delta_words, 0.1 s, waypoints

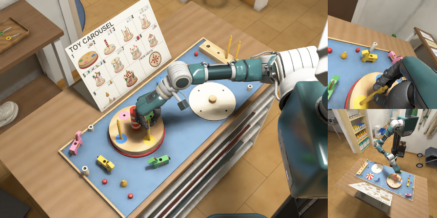R -48 1034 644, -4 99 -12, -96 -7 -28, 2, tips 15 36 124, 25 52 126, 7 53 125, -10 42 60, -22 40 55. Base. Camera 1193, 1 83 56, 100 -1 0

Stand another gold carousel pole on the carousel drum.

R right 1 down 1 tipaway 0 open 5t500498500i500503500m500503500r500499501l501499500 B500500500
